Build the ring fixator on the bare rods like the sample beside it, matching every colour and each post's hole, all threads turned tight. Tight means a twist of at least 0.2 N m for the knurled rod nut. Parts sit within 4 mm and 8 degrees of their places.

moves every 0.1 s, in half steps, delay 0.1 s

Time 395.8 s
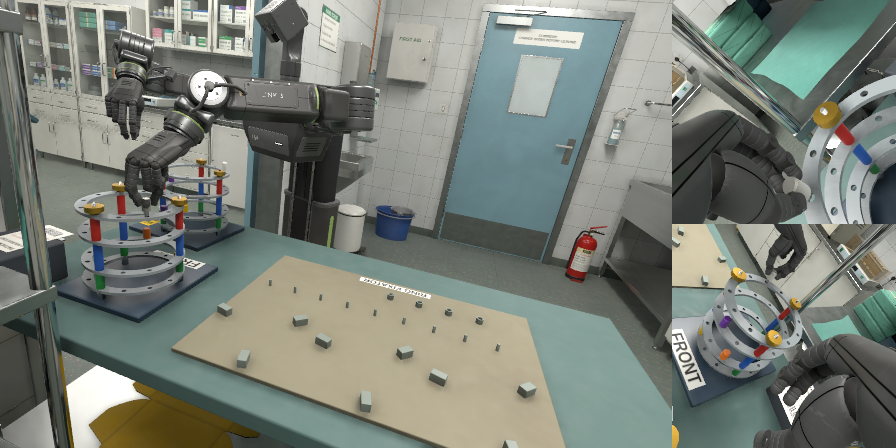C519 R392537467500600500519500402030t513518605i520561605m505561605r492534555l482533550e359509558 L430553402496600497550505586006t513470604i520450606m505453604r491464547l482465543e511508459

L501510504
L501508504
hold
hold
L500500502
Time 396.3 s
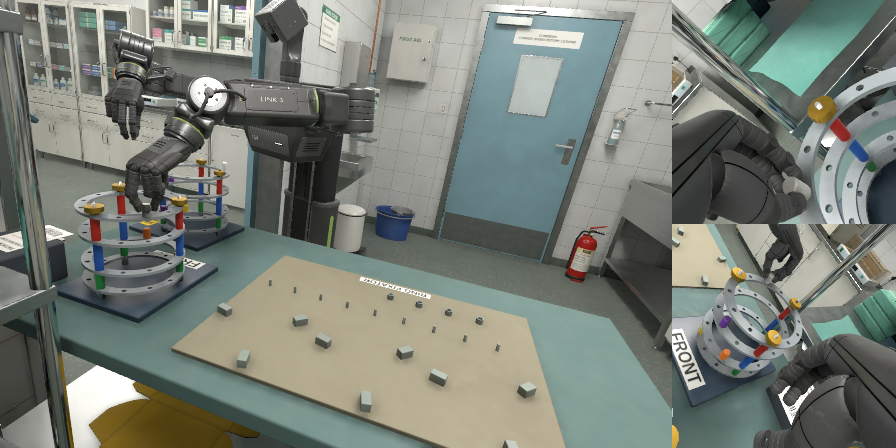C519 R392537467500600500519500402030t513518605i520561605m505561605r492534555l482533550e359509558 L430555402495600497550505586006t513470604i520450606m505453604r491464547l482465543e511509459

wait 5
L501500504
hold
hold
hold
Lt501494498i499506498
Lt500498499i500502499m500501500
Lt500501500i500499500m500499500
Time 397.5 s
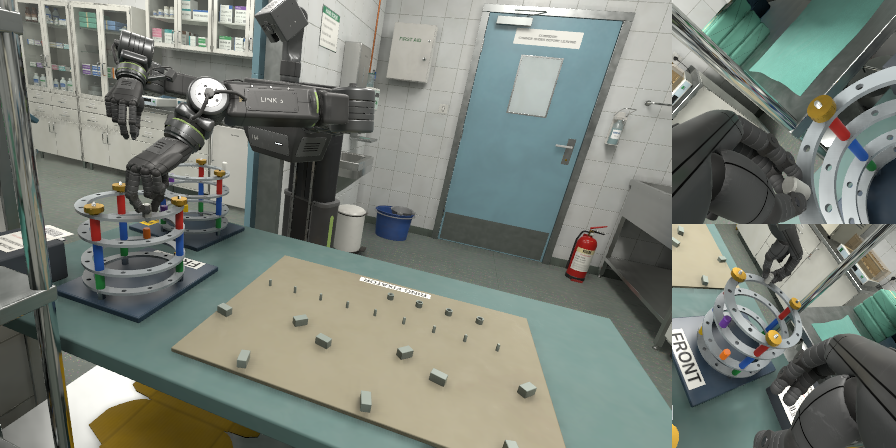C519 R392537467500600500519500402030t513518605i520561605m505561605r492534555l482533550e359509558 L430555402495600497550505586006t512470604i520450606m505453604r491464547l482465543e511509459

Lt500501500i500498500m500498500
Lt500502500i500498500m500497500
Lt500502500i500498500m500497500
Lt500506500i500495500m500494500r500501501l500500501
Lm500494501r500500503
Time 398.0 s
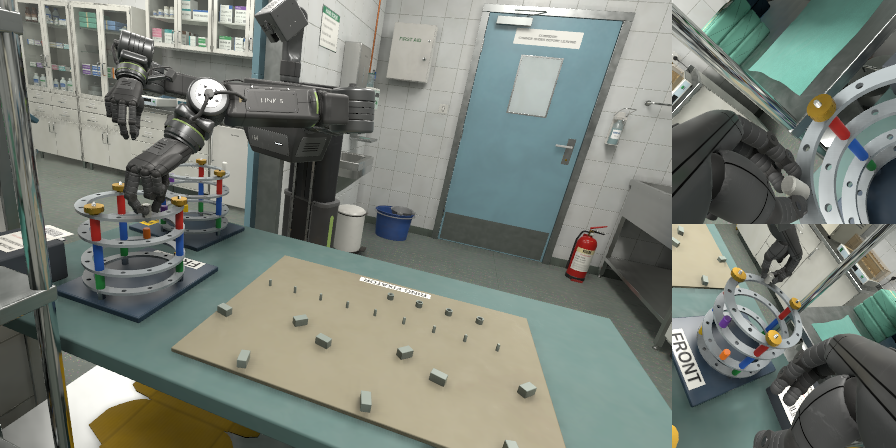C519 R392537467500600500519500402030t513518605i520561605m505561605r492534555l482533550e359509558 L430555402496600497550505586013t512473604i520447606m505449604r491464547l482465543e511509459

Lr500501504l500501503
Lm501497501l501502505
Lr500502504
Lr500501504l500500503
L501496504t501503500i500498500m500497500r500501503l500500501
